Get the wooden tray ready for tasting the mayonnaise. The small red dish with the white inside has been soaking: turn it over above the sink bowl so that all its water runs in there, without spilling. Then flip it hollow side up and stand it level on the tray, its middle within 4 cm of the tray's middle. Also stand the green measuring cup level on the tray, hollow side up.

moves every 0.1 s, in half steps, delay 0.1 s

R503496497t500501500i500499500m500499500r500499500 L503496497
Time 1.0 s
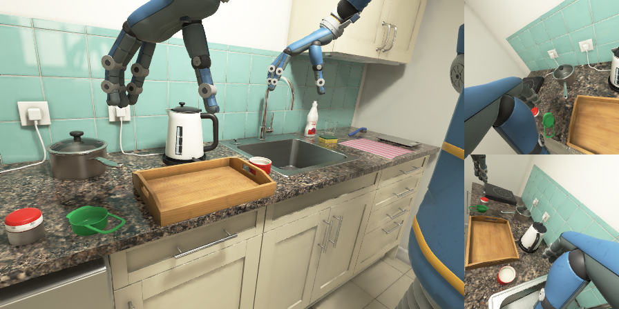C519 R568512501500600500402500519154t526483696i537667699m507668700r478668694e632387415 L474517384500600500598500481153t526517696i537333699m507332700r478331694e562420285

R498506491498502501500t500509502i500491501m500491500r500491500
R490522483496504501500t500512502i500487501m500488500r500488500
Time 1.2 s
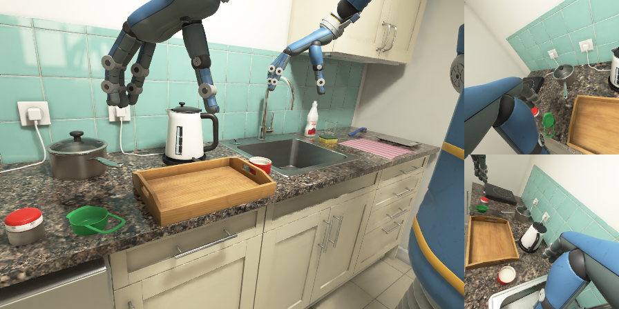C519 R569512501500600500402500519154t526484697i537665699m507667700r478667694e632387415 L474517384500600500598500481153t526517696i537333699m507332700r478331694e562420285

R476548468491508504500t500515501i500487500m500488500r500488500
R463574456488512505500t500511500i500488500m500488500r500488500
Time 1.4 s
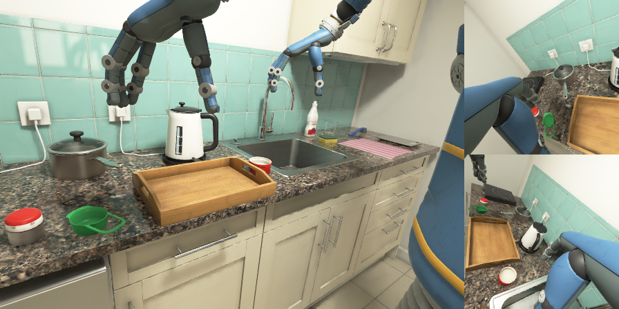C519 R568514499500600498402500520137t527493698i537655700m507658700r478658694e632387416 L475517384500600500598500481153t526517696i537333699m507332700r478331694e562420285

R448592448484514506500t500509499i500495500m500488500r500488500
R437604443483516508500t500504500i500494500m500495500r500495500
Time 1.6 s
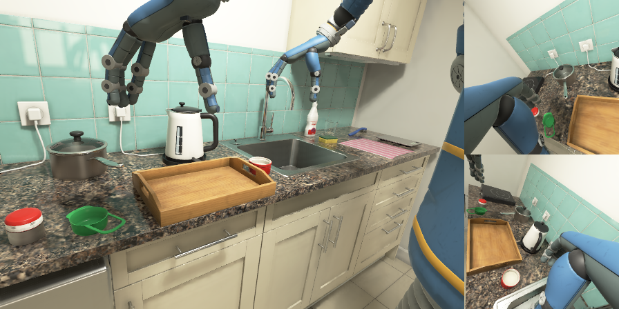C519 R564520496498600495403500524122t527501698i537648700m507650700r478650694e629388417 L474517384500600500598500481153t526517696i537333699m507332700r478331694e562420285

R426606446481516509500t500504500m500495500r500496500 L503498497
R416604451481518509500t500504500m500499500
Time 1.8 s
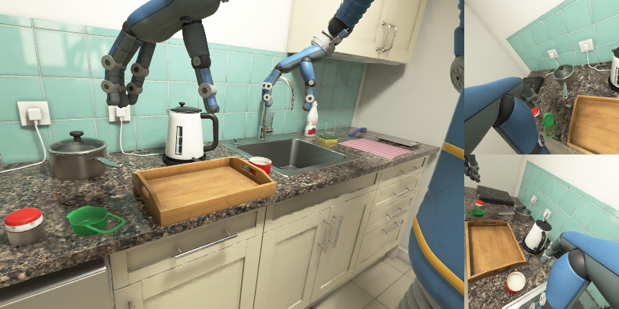C519 R559529491497599490404500528116t527504698i537645700m507646700r478646694e624391419 L474517384500600500598500481153t526517696i537333699m507332700r478331694e562420285

R417606462481518509500t500510501i500495501m500497500
R425614472481518509500t500502500i500498500m500499500r500499500e394578557
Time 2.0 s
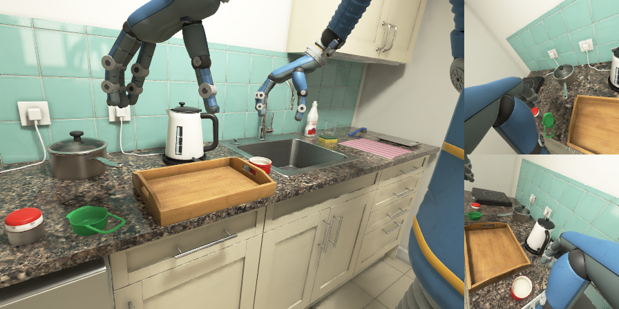C519 R552538487494599484405500533111t527507698i537643700m507644700r478644694e618394423 L474517384500600500598500481153t526517696i537333699m507332700r478331694e562420285

R445626482480518511500t500498500i500501500e390588567
R463632492482518512500i500502500e391598571
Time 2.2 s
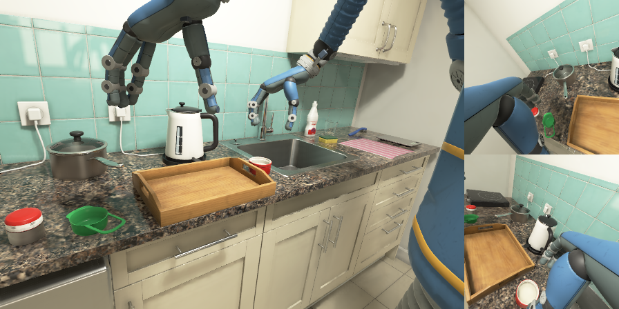C519 R545547485492597479407501537106t527510698i537641700m507643700r478644694e611399427 L474517384500600500598500481153t526517696i537333699m507332700r478331694e562419285

R482620497485516510500e406594567
R494598498487514509500e424584555
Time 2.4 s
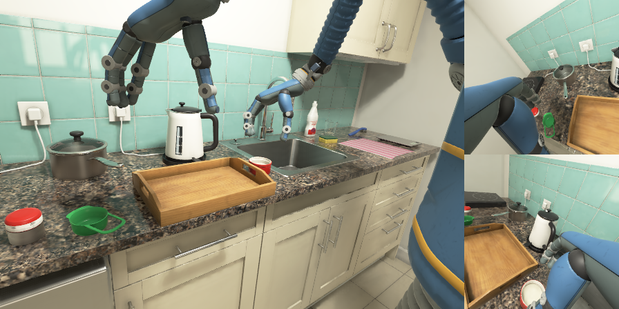C519 R542558484489596474409501541110t527507698i537643700m507643700r478644694e603406432 L474517384500600500598500481153t526517696i537333699m507332700r478331694e562419284

R500564500492510506500e448562537 L503496497
hold
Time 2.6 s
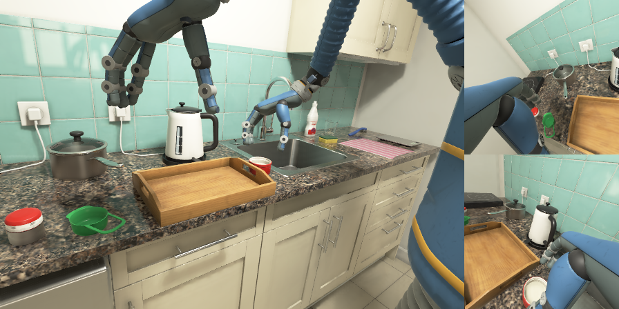C519 R541566484486595471410500544110t527507698i537643700m507643700r478644694e596412438 L474517385500600500598500481153t526517696i537333699m507332700r478331694e562419284

hold
hold
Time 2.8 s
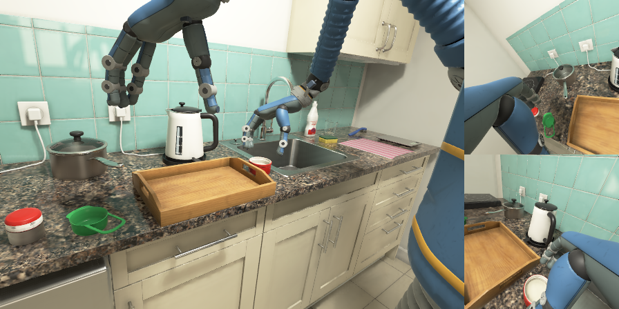C519 R541569484484594470411500546110t527507698i537643700m507643700r478644694e594416440 L474517384500600500598500481153t526517696i537333699m507332700r478331694e562419284

hold
hold
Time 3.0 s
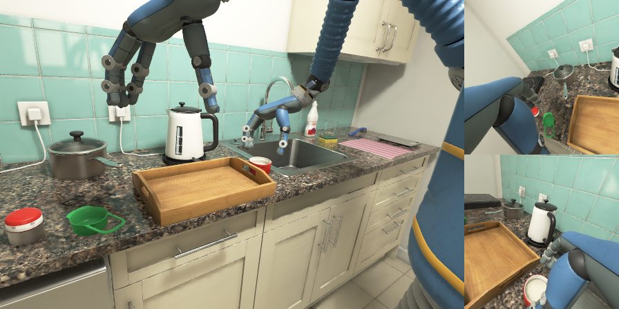C519 R541569484484594470411500546110t527507698i537643700m507643700r478644694e593416440 L474517384500600500598500481153t526517696i537333699m507332700r478331694e562419284

hold
R502498499
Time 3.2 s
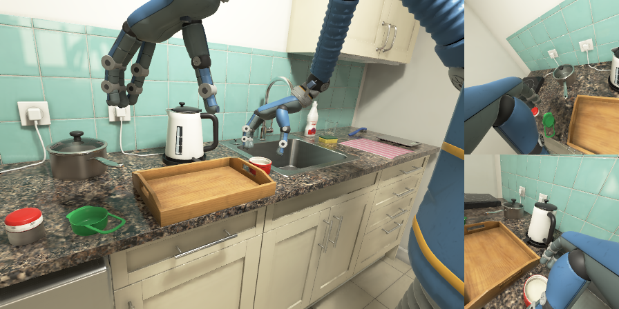C519 R541569484484594470411500546110t527507698i537643700m507643700r478644694e593416440 L474517384500600500598500481153t526517696i537333699m507332700r478331694e562419284

R503496497
R504494495
hold
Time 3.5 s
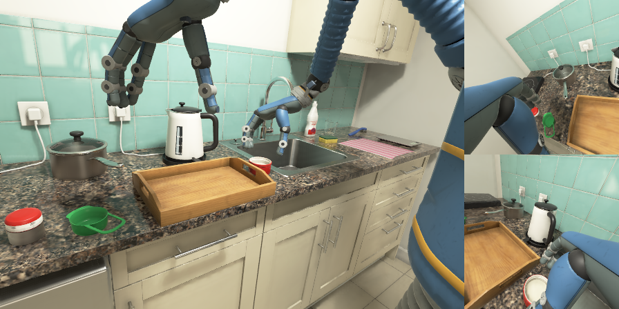C519 R541569484484594470411500546110t527507698i537643700m507643700r478644694e593416440 L474517384500600500598500481153t526517696i537333699m507332700r478331694e562420284

hold
hold
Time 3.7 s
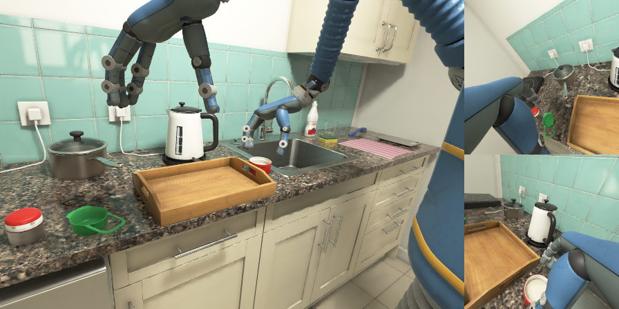C519 R541569484484594470411500546110t527507698i537643700m507643700r478644694e593416439 L474517384500600500598500481153t526517696i537333699m507332700r478331694e562419284

R502498499
R501512498
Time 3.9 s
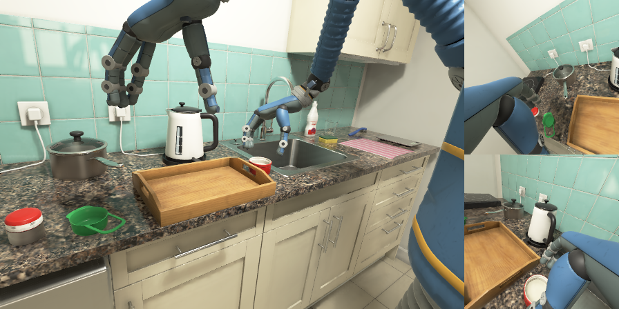C519 R541568484484594470411500546110t527507698i537643700m507643700r478644694e593416439 L474517384500600500598500481153t526517696i537333699m507332700r478331694e562419284

R501528498
R499548496
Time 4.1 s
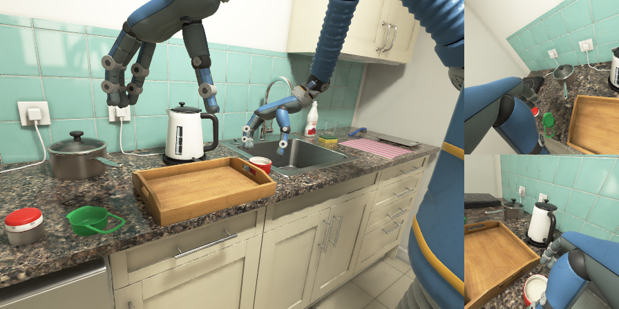C519 R541569484484594470411500546110t527507698i537643700m507643700r478644694e593416439 L474517384500600500598500481153t526517696i537333699m507332700r478331694e562419284

R499560498
R499560498
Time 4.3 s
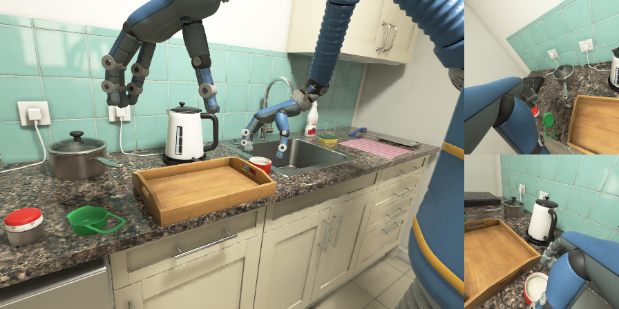C519 R541574484485594470411500546110t527507698i537643700m507643700r478644694e591419441 L474517384500600500598500481153t526517696i537333699m507332700r478331694e562419284

R501554498
R503542497e469550508
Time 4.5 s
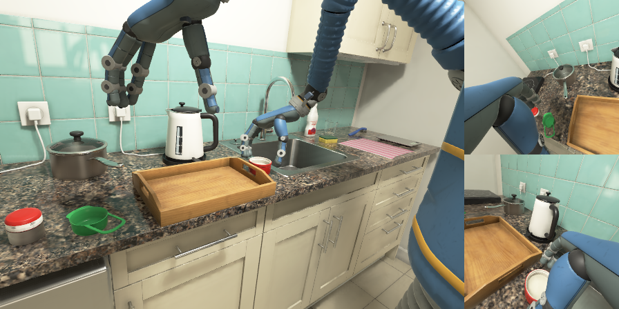C519 R541579484485594470411500546110t527507698i537643700m507643700r478644694e588423442 L474517384500600500598500481153t526517696i537333699m507332700r478331694e562419284

R503530497e474540503
R503518497
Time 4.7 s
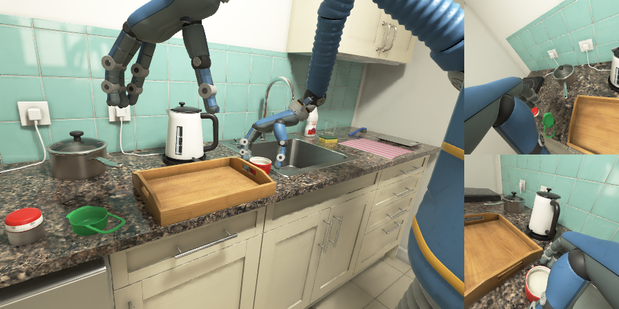C519 R541583484485594470411500546110t527507698i537643700m507643700r478644694e586427444 L474517384500600500598500481153t526517696i537333699m507332700r478331694e562419284

hold
hold
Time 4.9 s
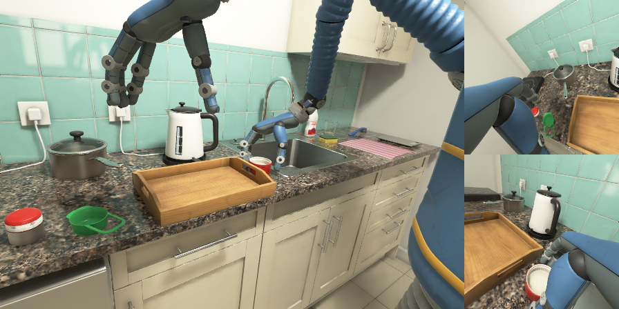C519 R541584484484594470411500546110t527507698i537643700m507643700r478644694e584429444 L474517384500600500598500481153t526517696i537333699m507332700r478331694e562419284

hold
hold
Rt500507500i500493500m500492500r500492500
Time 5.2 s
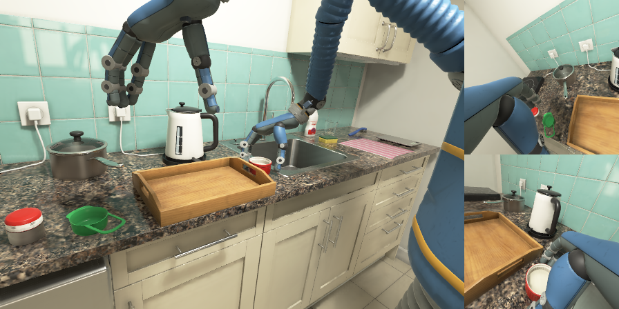C519 R541585484484594470411500546110t527507698i537643700m507643700r478644694e584430444 L474517384500600500598500481153t526517696i537333699m507332700r478331694e562419284

R501498498t500511500i500490500m500488500r500488500
R501500498t500510500i500490500m500488500r500488500
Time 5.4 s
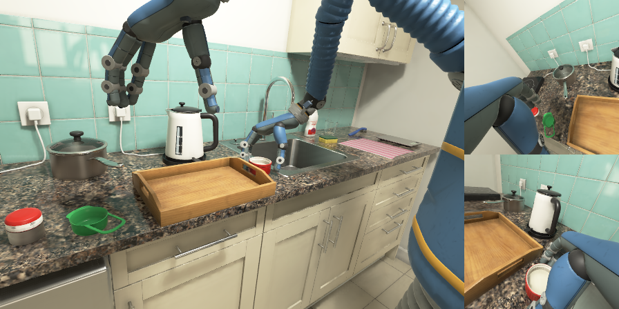C519 R541585484484594470411500546102t527511698i537638700m507639700r478639694e584430444 L474517384500600500598500481153t526517696i537333699m507332700r478331694e562419284

Rt500510500i500489500m500488500r500488500
Rt500509500i500489500m500489500r500489500
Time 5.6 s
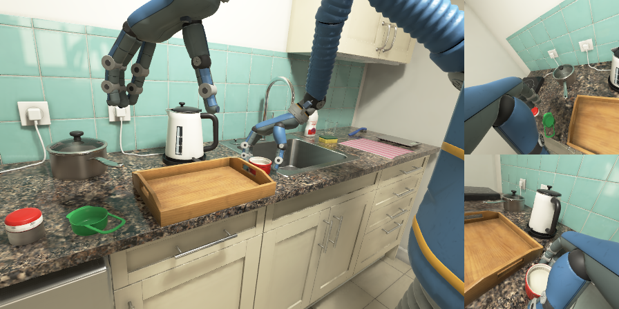C519 R541585484484594470411500546088t527518698i537632700m507631700r478631694e584430444 L474517384500600500598500481153t526517696i537333699m507332700r478331694e562419284

R503496497t500509500i500500499m500499500r500495500
R503494497t500504499i500498499m500500499r500498500
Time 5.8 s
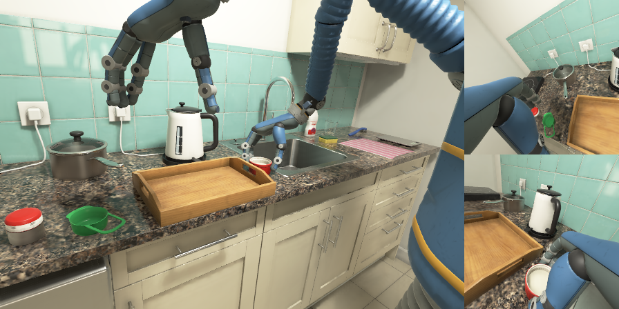C519 R540585484484594470411500546081t527520698i537627700m507626700r478624694e584430444 L474517384500600500598500481153t526517696i537333699m507332700r478331694e562419284

R503490497t501516498i500491499m500496499
R502478499t501526496i500482498m500490498
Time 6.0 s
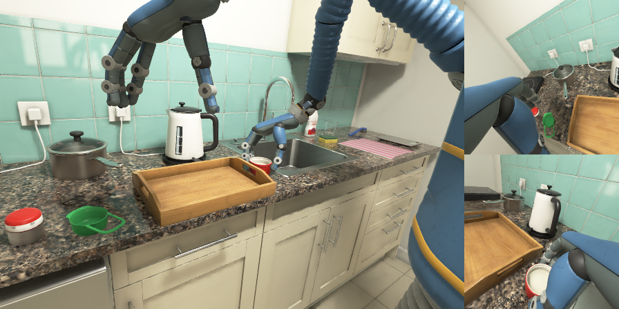C519 R541585484484594470411500546082t527521698i537629699m507628700r478623694e584430444 L474517384500600500598500481153t526517696i537333699m507332700r478331694e562419284

R506460502500502500500t502529496i500482498m500490498
R517440513500508500500t502532495i499479498m500487498r500498500
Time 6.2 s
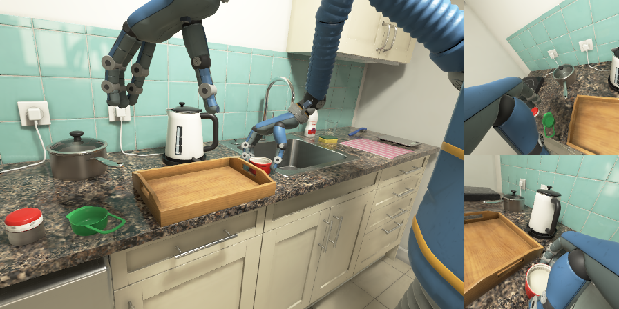C519 R541584484484594470411500546079t526523698i537628699m507627699r478623694e584429443 L474517384500600500598500481153t526517696i537333699m507332700r478331694e562419284

R532424526500514500500m500486498r500496500e537446494
R559426550500526500500e539448503
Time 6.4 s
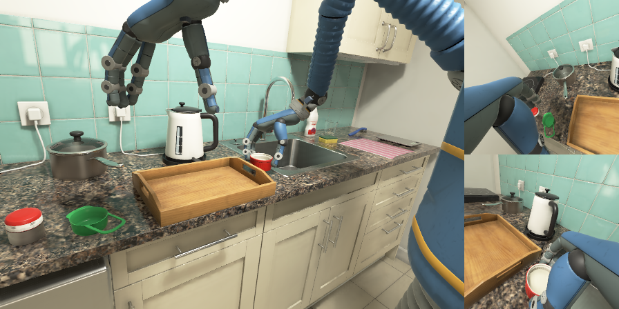C519 R542580485484594471412500548079t526523698i537627700m507627700r478622694e586426443 L474517384500600500598500481153t526517696i537333699m507332700r478331694e562419284

R583438573500536500500i500479497e535458514
R602464589498544499500e525476530
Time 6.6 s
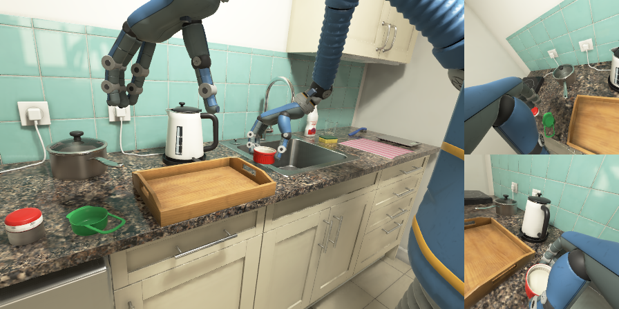C519 R546573489482594472416500554079t526522698i537627700m506626700r478620694e590421442 L474517384500600500598500481153t526517696i537333699m507332700r478331694e562419284

R611484600498550499500
R614498603498552499500
